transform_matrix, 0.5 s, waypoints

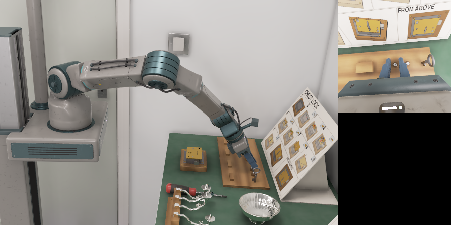R 722 -45 43, 59 -6 -81, -10 -100 0, 20. Base. Camera 328 -1328 779, 6 92 -39, 100 -4 4
matrix: 0.804 -0.098 0.586 0.722 -0.078 -0.995 -0.058 -0.045 0.589 0.001 -0.808 0.043; gripper: 0.020
base: 0.000 0.000 0.000

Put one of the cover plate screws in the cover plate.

matrix: 0.803 -0.098 0.587 0.722 -0.078 -0.995 -0.059 -0.045 0.590 0.001 -0.807 0.036; gripper: 0.000
